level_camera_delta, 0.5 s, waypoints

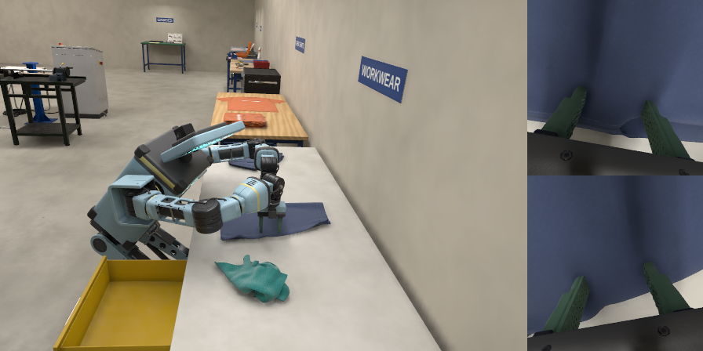R 68 796 1305, 0 100 0, 100 -1 7, 64. L 52 797 1511, 0 100 0, -100 0 -9, 64. Base. Camera 1614, 2 39 92, 100 -5 0

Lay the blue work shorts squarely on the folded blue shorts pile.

R500506500500500501490 L500506500501501500490 B500500500
